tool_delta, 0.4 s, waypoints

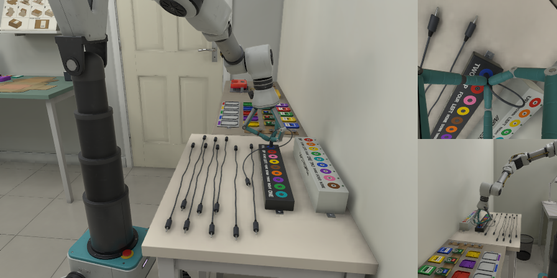R 210 394 904, 20 98 -2, 98 -20 -10, 4, tips 0 -8 165, 7 5 165, -7 6 165. Base. Camera 426, 0 38 93, 100 0 0

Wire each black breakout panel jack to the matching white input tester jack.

R500499496500500500543t500478503i519510503m481509503 B500500500
